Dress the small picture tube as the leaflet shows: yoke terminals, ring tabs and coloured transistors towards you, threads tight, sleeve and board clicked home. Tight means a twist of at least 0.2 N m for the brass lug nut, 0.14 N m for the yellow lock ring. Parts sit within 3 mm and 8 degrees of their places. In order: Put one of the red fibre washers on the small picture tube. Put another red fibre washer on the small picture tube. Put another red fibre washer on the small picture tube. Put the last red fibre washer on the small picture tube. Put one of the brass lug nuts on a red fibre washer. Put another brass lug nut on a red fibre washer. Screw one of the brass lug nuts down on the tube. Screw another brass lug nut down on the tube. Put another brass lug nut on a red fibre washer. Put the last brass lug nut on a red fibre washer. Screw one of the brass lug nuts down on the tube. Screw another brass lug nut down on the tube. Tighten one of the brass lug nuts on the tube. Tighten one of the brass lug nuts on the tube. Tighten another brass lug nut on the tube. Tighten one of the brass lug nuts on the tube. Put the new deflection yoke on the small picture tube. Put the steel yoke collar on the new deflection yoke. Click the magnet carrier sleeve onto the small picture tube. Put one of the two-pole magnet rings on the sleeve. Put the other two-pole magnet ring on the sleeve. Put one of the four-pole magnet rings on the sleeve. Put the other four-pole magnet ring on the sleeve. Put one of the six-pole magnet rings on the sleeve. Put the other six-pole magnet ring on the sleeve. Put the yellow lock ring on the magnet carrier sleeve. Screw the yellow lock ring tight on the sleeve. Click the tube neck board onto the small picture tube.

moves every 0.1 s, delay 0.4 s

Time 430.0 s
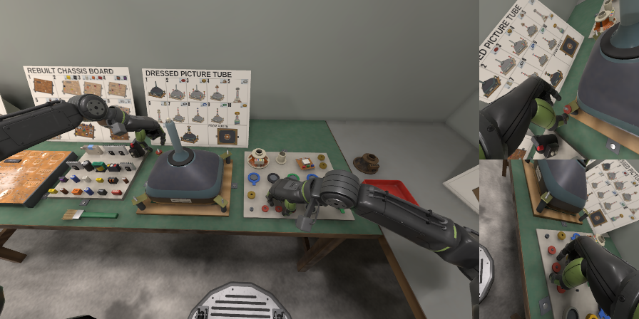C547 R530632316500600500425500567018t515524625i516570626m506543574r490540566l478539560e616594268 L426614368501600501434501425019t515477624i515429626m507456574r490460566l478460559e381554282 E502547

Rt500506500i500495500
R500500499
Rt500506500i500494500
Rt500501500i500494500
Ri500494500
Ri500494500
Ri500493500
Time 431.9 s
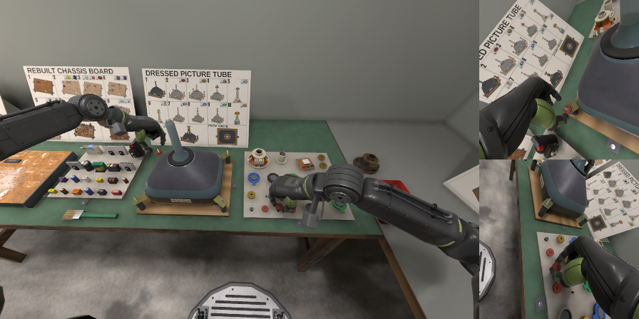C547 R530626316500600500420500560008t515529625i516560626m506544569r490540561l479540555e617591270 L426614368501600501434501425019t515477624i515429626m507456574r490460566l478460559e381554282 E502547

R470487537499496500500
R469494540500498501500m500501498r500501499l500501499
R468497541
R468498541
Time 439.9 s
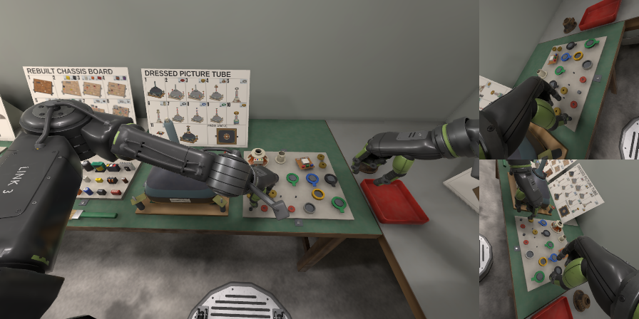C547 R577588314500600500429500571019t515523625i515571626m507543574r490541566l478539560e634558239 L517616315499600500433499425019t515477624i515429626m507456574r490460566l478460559e424553313 E502547

R503498498 L500504499
hold
hold
L499499500
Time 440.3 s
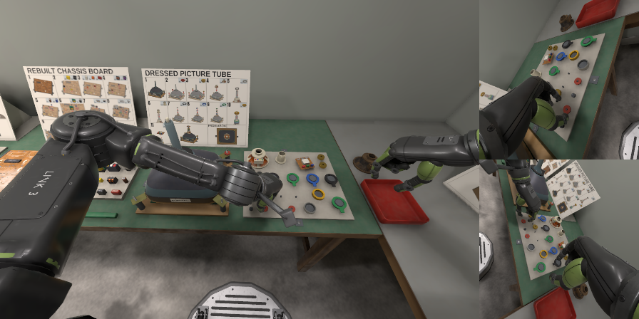C547 R584586310500600501431500573019t515523625i515571626m507543574r490541566l478539560e633546227 L520623316500600500434500425019t515477624i515429626m507456574r490460566l478460559e430559315 E502547

R499499499
hold
hold
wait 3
R497499500 L498499500
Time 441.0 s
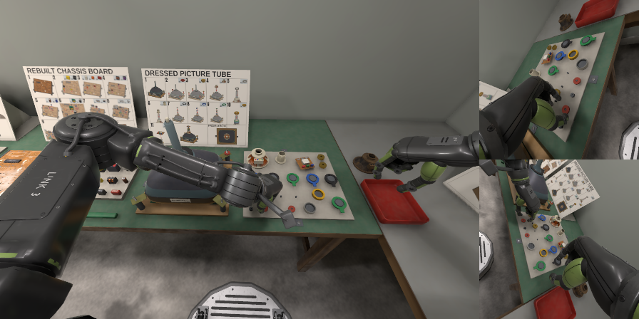C547 R585586309500600500432500573019t515523625i515571626m507543574r490541566l478539560e633545225 L521624315500600500433500425019t515477624i515429626m507456574r490460566l478460559e430560315 E502547

L497499500
hold
hold
hold
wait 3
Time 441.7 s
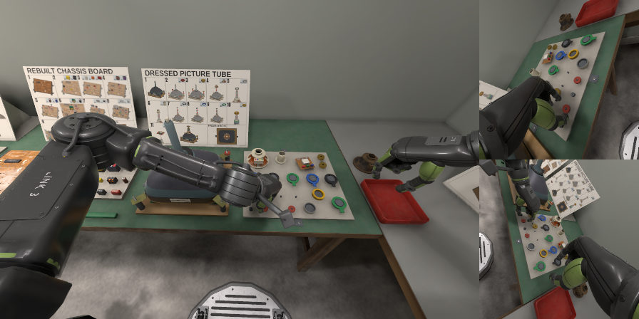C547 R584586309500600500432500573019t515523625i515571626m507543574r490541566l478539560e633546226 L520624315500600500433500425019t515477624i515429626m507456574r490460566l478460559e429560314 E502547

L500506502
L500513504e503506500
L500514503e503506500
L499512500
L499508499
L499504500500500500500t500495500i500507499
hold
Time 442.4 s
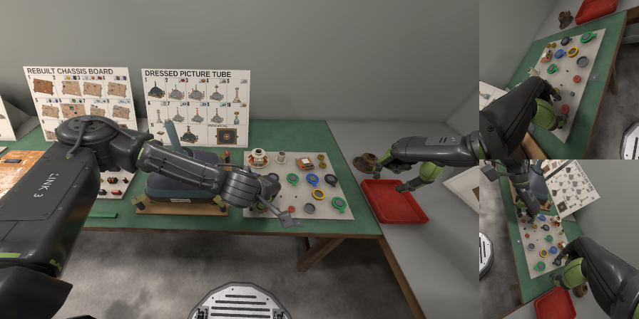C547 R584587309500600500432500573019t515523625i515571626m507543574r490541566l478539560e633546226 L520628317500600500434500425019t515477624i515429626m507456574r490460566l478460559e430562314 E502547

L499501499i500506500
Lt500496500i500504500
Lt500501500i500504500
Li501506500
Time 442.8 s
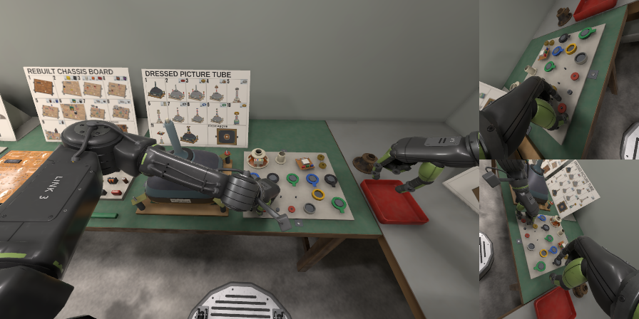C547 R584587309500600500432500573019t515523625i515571626m507543574r490541566l478539560e633546226 L520631317500600500433500425015t515474624i515432625m507456574r490460566l478460559e430564314 E502547

Lt500499500i500501500
Lt501492498i501504498
Lt501487497i501508497m500500497r500500497l501500498
Lt502486496i502512496
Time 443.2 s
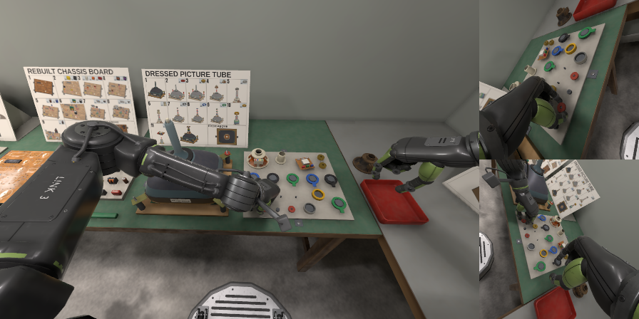C547 R584587309500600500432500573019t515523625i515571626m507543574r490541566l478539560e633546226 L520631317500600500433500425011t515472624i515437626m507456574r490460566l478460559e430564314 E502547

Lm500500497r500500497l501500497
L499498500i502511497m500500497r500500497
L499491500t501490498i501510497m500500497l500500498
L499481499m500500497r500500497l500500498
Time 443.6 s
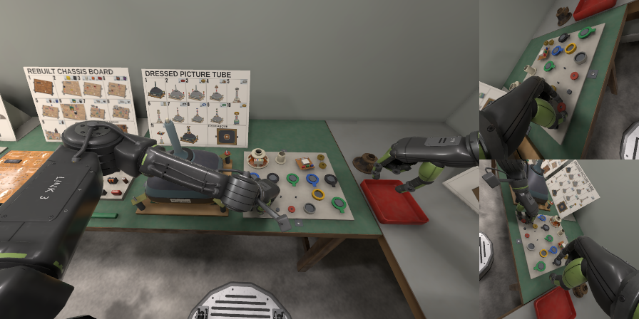C547 R584587309500600500432500573019t515523625i515571626m507543574r490541566l478539560e633546226 L520632317500600500433500425008t515470624i515439625m507456572r490460564l479460558e430564314 E502547

L498471499i501509497m500500497r500500497l500500498
L495463499m500500497l500499498e494474500
Re501504500 L483459498500501500500t502491497m500500497r500499497l500499498e480469495
L470460498500503500500e465471490
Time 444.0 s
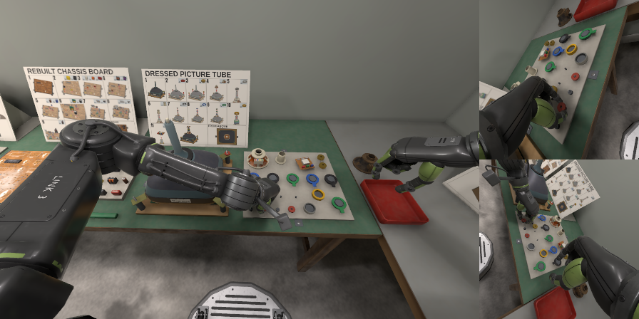C547 R584587309500600500432500573019t515523625i515571626m507543574r490541566l478539560e633546225 L520629317500600500433500425007t515470624i515439625m507456569r490460561l479460555e430564314 E502547

L458471496499507500500m500500497l500499498e452481482
L450482496499509500500m500499498r499499499e444488474
L445491495500510500500t501491498i501508498e439493465
R498499500 L445492495500509500500r499498499
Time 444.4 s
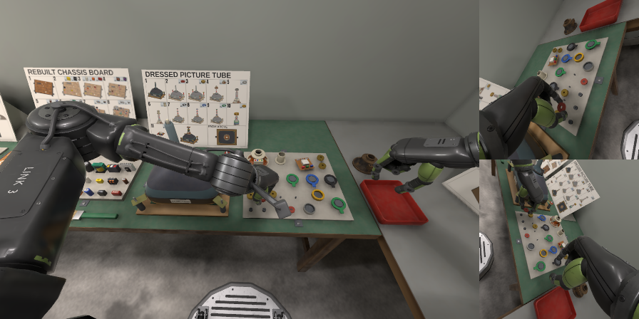C547 R584587309500600500432500573019t515523625i515571626m507543574r490541566l478539560e633546225 L515614316500600500433500426007t515470624i515439625m507456565r491459558l479459553e425554314 E502547

R493503500 L445493496500509500500
R485508501 L445495497499508500500
R475515503 L444498499
R468520505 L444499501500500501500e463505445
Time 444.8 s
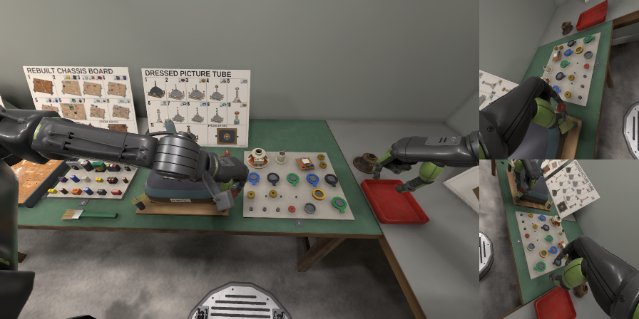C547 R585586309500600500432500573019t515523625i515571626m507543574r490541566l478539560e634546226 L494606315500600500423500436008t515470624i515439625m507455563r490458556l478459551e402547302 E502547

R461524506 L444501504500496501500
R457528507 L445502505500493500500
R455531507 L445503506499492500500
R455532506500501500500 L445503507499492501500
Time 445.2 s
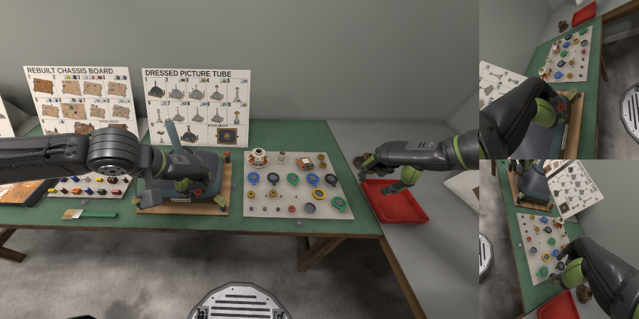C547 R577591311500600500432500573019t515523625i515571626m507543574r490541566l478539560e634550230 L470604314500600500419500442008t515470624i515438625m507455563r490457556l478458551e380549280 E502547

R459533506 L448503506500492501500
R464533506 L453503505500493501500
R472530504 L462504504500494501500
R479526503 L471505504500495500500
